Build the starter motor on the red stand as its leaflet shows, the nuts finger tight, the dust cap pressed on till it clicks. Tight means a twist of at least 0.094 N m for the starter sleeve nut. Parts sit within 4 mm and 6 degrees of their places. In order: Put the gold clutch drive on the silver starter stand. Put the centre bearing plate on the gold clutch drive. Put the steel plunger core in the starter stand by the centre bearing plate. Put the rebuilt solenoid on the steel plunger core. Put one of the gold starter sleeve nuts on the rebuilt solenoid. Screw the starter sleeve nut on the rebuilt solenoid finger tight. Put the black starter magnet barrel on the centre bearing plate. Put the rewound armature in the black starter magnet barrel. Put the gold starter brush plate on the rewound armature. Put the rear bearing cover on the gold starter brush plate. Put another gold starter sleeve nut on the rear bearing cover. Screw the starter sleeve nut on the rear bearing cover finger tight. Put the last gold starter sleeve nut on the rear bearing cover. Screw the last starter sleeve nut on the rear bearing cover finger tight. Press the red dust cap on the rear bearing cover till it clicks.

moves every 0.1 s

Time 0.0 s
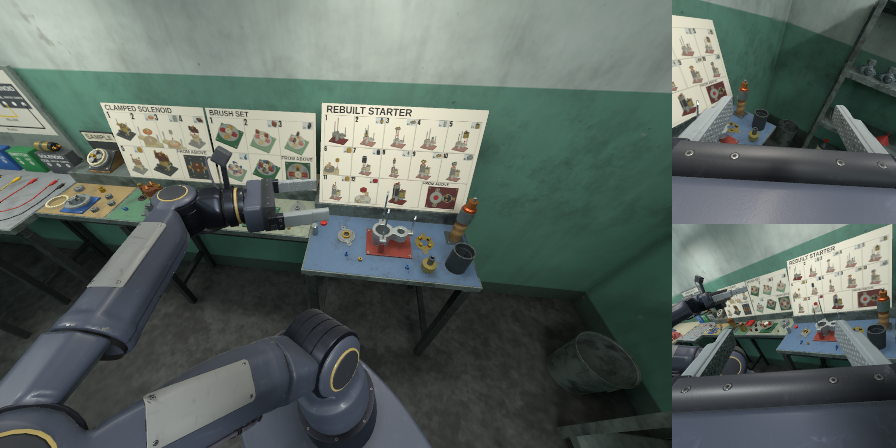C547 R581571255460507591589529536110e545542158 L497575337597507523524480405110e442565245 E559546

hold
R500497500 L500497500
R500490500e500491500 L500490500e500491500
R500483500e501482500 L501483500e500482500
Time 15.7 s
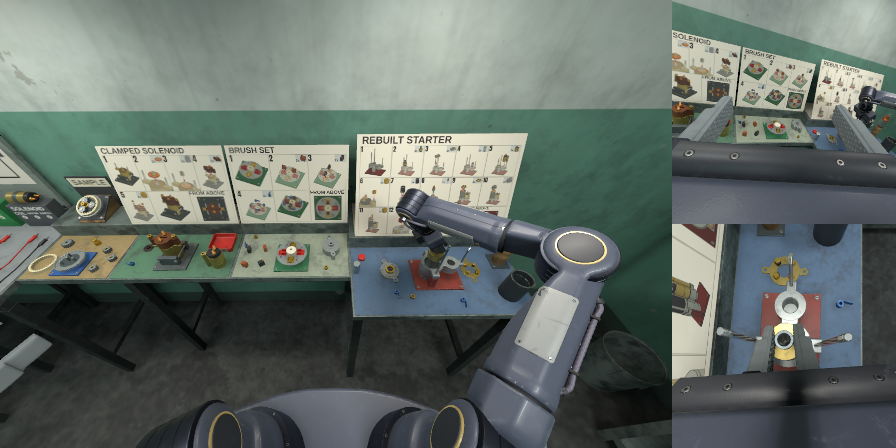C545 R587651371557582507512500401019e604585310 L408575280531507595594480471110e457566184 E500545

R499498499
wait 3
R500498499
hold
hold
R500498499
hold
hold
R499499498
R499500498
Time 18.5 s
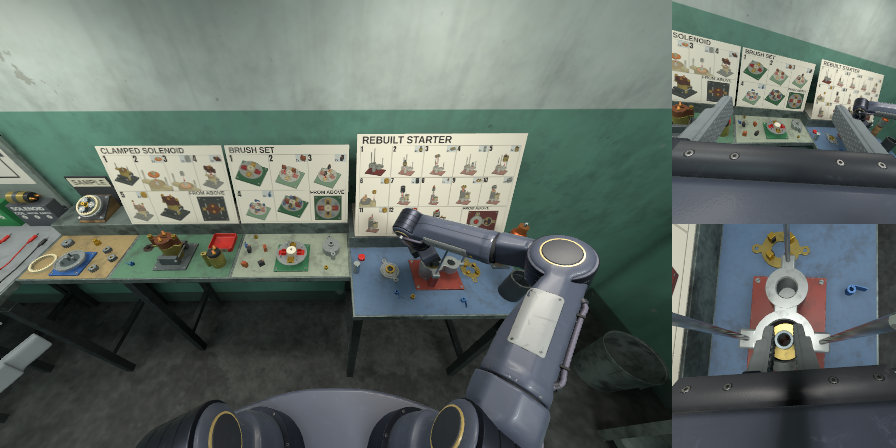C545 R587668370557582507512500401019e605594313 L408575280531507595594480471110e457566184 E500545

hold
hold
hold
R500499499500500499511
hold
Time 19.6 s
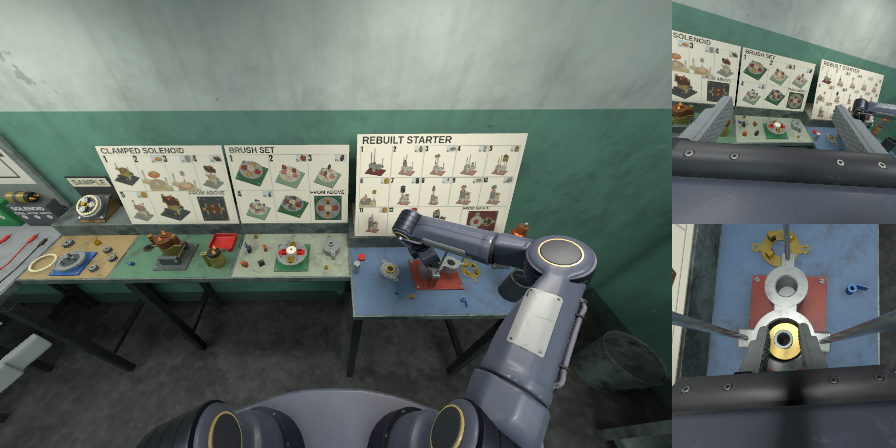C545 R587668370557582507512500401030e605595313 L408575280531507595594480471110e457566185 E500545

R497479500500499500524
R484472501500494500500
R468476502500488500500
R454488504500484500500
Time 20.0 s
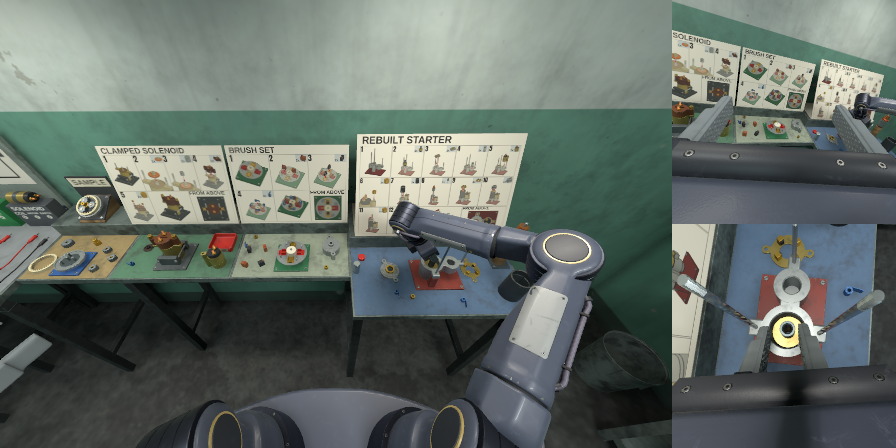C545 R583660371556582510518500402030e602589313 L408575280531507595594480471110e457566185 E500545

R448504504500482500500e479506517
R447516504500481500500e479514519
R449523504500481500500e478516519
R458529503500483500500e481518517
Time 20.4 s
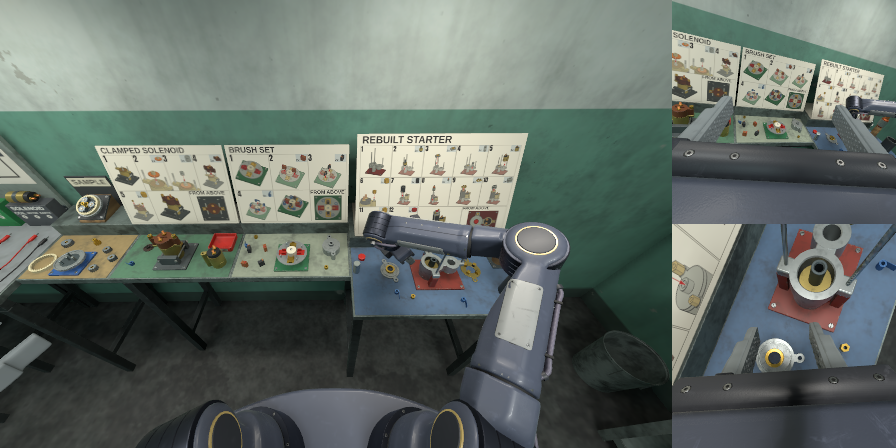C545 R560664373551582526545500411054e594593320 L408575280531507595594479471110e457566185 E500545

R469533502500486500500
R483529501500491500500
R494520500
R500509499
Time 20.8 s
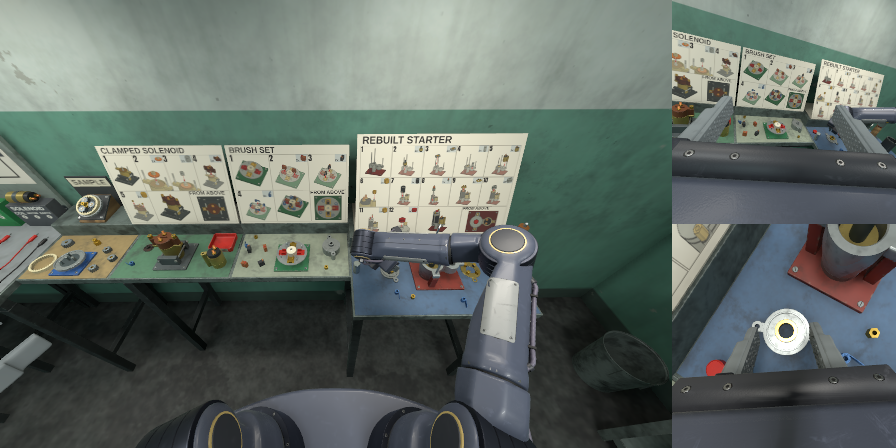C545 R551676374548582533557499418054e589599325 L408575280531507595594479471110e457566184 E500545

R501503499
hold
hold
R504505502
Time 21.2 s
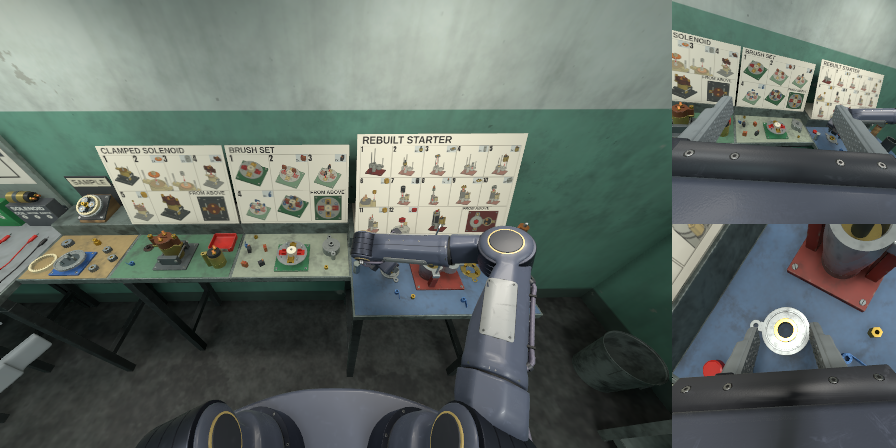C545 R551677374547582533557500418054e589600325 L408575280531507595594479471110e457566185 E500545

R508511504
R510517505500499501500
R508519504
R505515502
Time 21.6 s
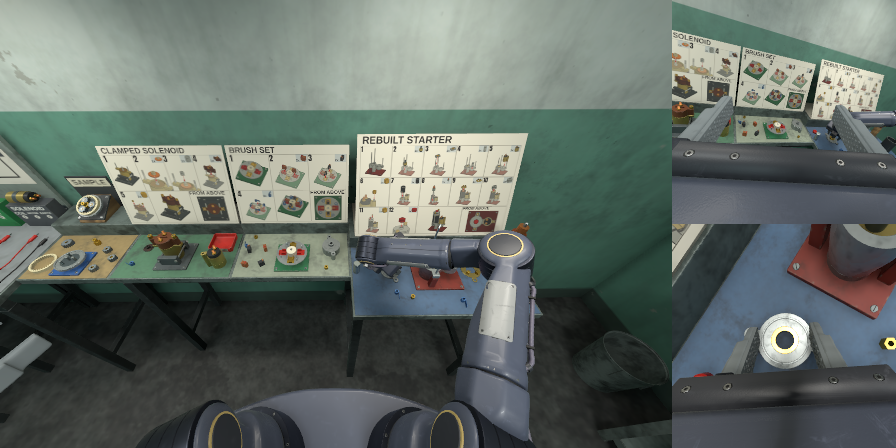C545 R555684376547582533558500418054e591603325 L408575280531507595594480471110e457566185 E500545

R502509500
R500503500
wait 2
R500502499500500500460
R500502499500500500460
R500502499500500500460
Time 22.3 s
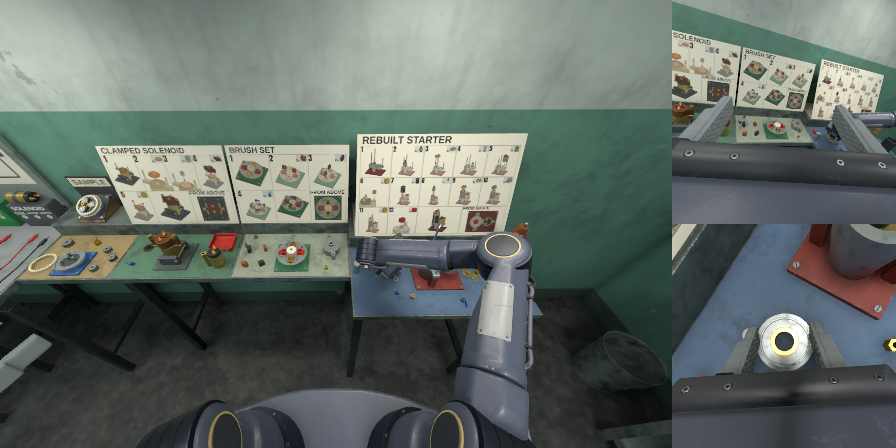C545 R555685376547582533557500418054e591604325 L408575280531507595594479471110e457566185 E500545

hold
R500502500500500501460
R500502500500500501465
hold
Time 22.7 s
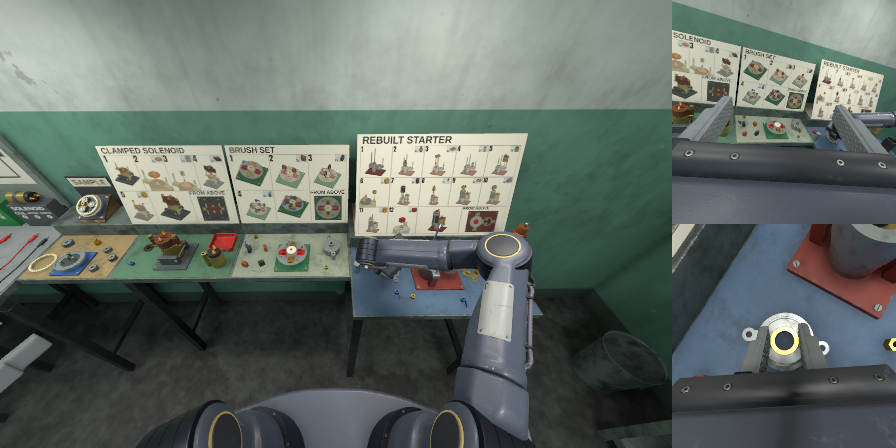C545 R555685376547582533558500418030e591604325 L408575280531507595594480471110e457566185 E500545

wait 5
R500496500
R501488500
R501474500e505487495
R503461498500501500500e507480492
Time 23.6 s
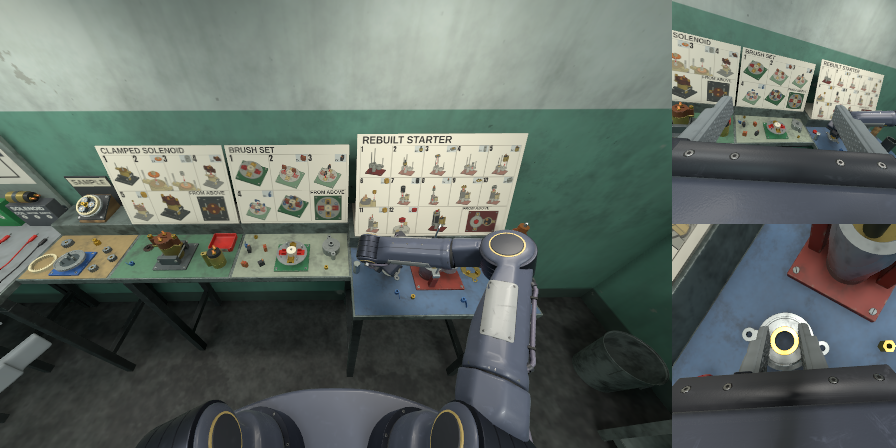C546 R555680376546582533558500418030e592602324 L408575280531507595594479471110e457566184 E500545

R509453496500504500500
R515449495500508499500
R520448494500510499500
R522449494500511500500
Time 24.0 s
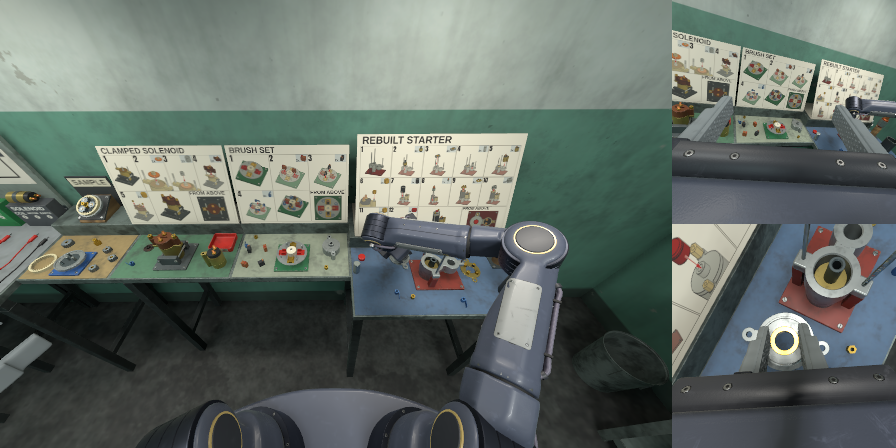C545 R560661374549582529550500414030e595590319 L408575280531507595594480471110e457566185 E500545

R526448493500512500500e511474481
R526449493500511500500e510477481
R526449492500511500500
R526452492500511500500e502471479
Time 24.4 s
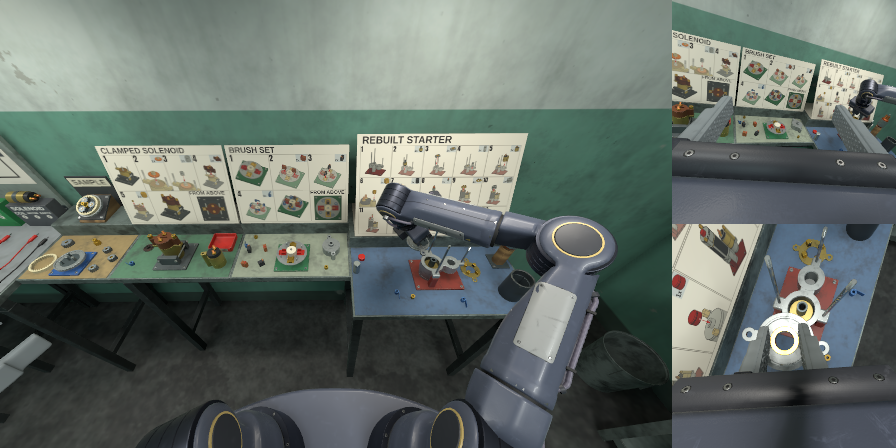C545 R571639372553582521536500407030e599579310 L408575280531507595594480471110e457566185 E500545

R525457493500509499500e499469478
R523466494500507499500
R515483496
R507501497
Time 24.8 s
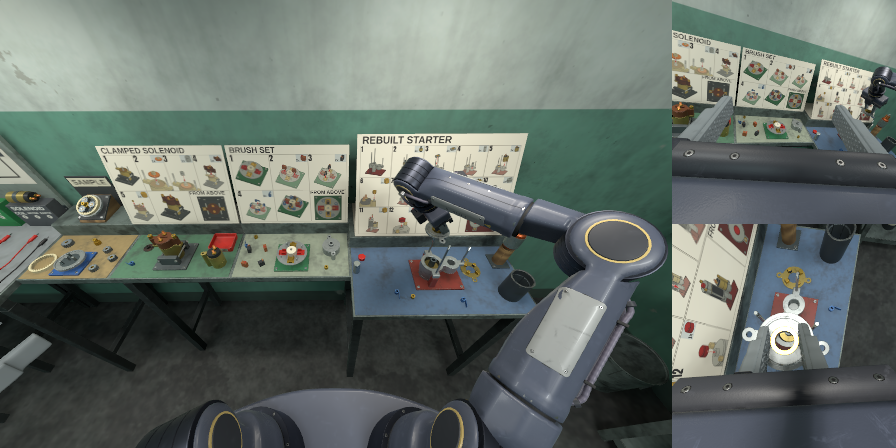C545 R579626369555582515526500404030e599570303 L408575280531507595594480471110e457566185 E500545

R502506499
hold
hold
hold
R504500500
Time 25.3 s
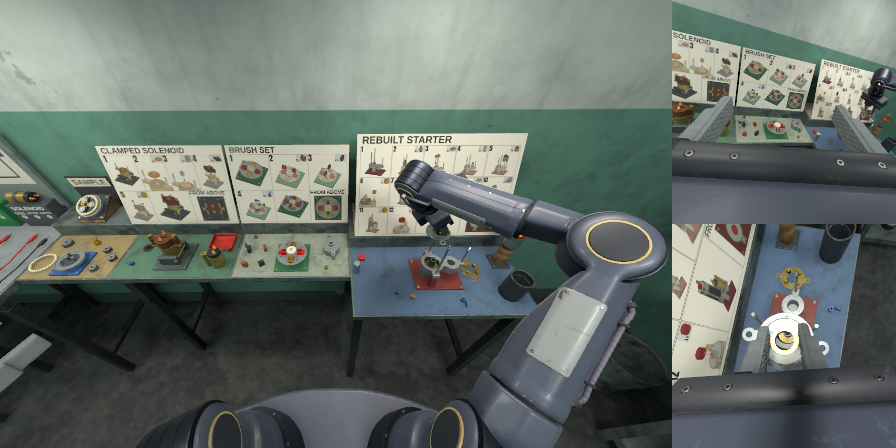C545 R580628369555582515526500404030e600570303 L408575280531507595594480471110e457566185 E500545

R508501501
R514502503500501500500
R515503503
R513505503
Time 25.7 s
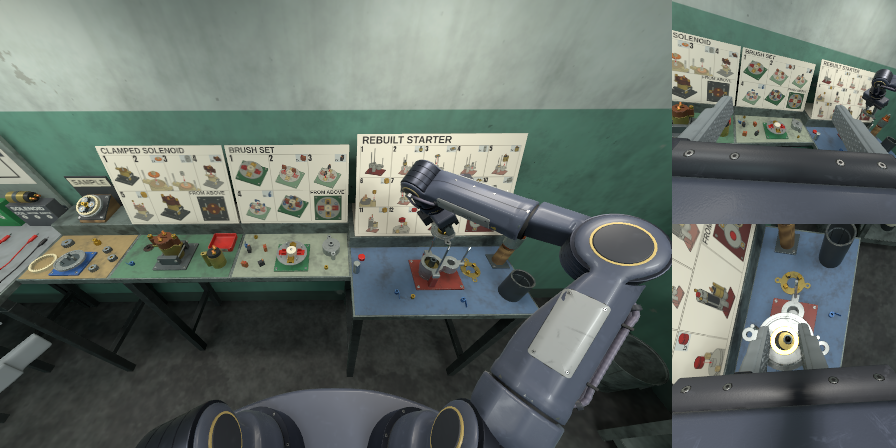C545 R585629370555582514526500403030e601571302 L408575280531507595594480471110e457566185 E500545

R510505502
R505506501
R501505499
R499506499
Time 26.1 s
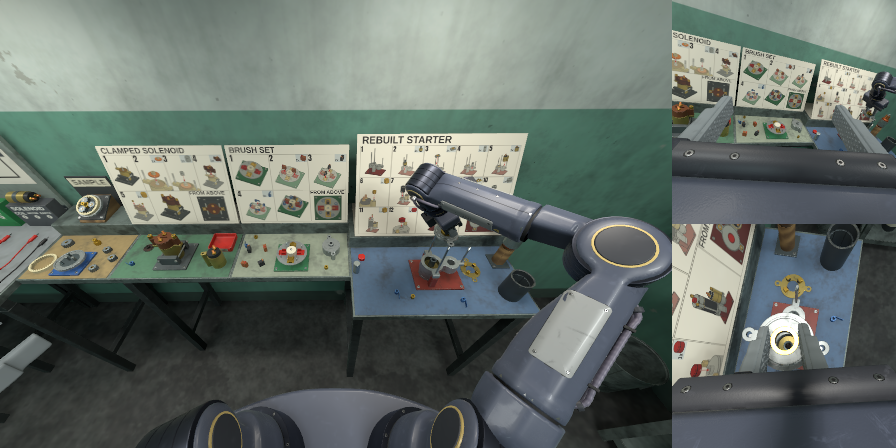C545 R587631371555582515526500403030e602572302 L408575280531507595594480471110e457566185 E500545

R499508499
R500513499
R500519499
R500526500
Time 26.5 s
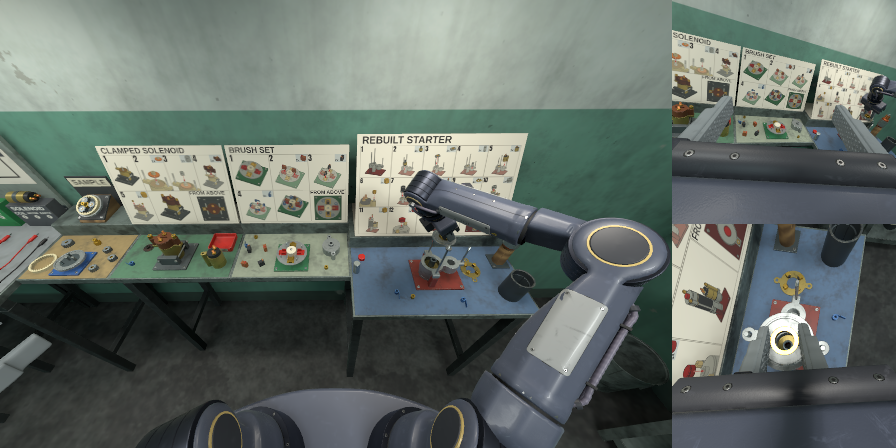C545 R587637371555582515526500403030e603573303 L408575280531507595594480471110e457566185 E500545

R500532500e505516508
R500536499e506519509
R499537499e505520509
R499534499
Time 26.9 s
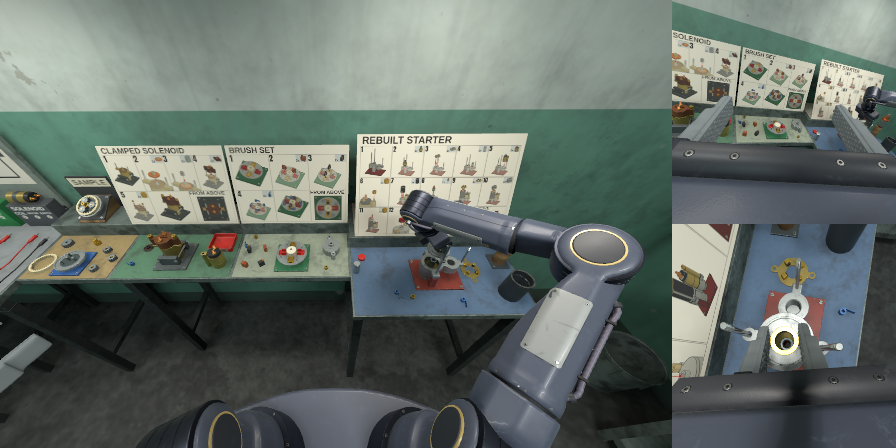C545 R587651371555582515525500403030e605581307 L408575280531507595594480471110e457566185 E500545

R500529499
R500522499
R500515500
R499509500
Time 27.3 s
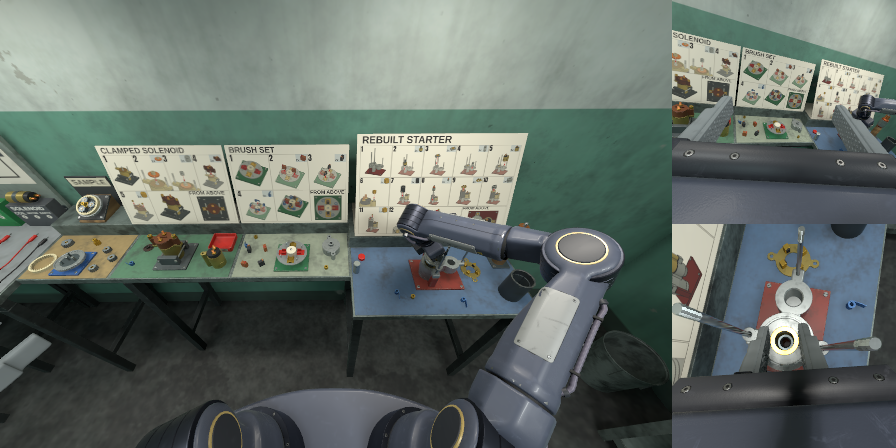C545 R587661371555582514525500403030e605586309 L408575280531507595594480471110e457566185 E500545

R499507500
R500507499
R500509499
R500508499
